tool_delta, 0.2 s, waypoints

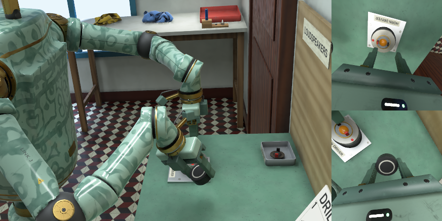R 45 588 859, 49 84 23, 80 -33 -51, 55. L 43 580 1034, 4 100 0, 10 0 100, 50. Base. Camera 1490, -3 43 90, 100 7 0

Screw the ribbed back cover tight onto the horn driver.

R524481502511488493490 L490542487501486504500 B500500500
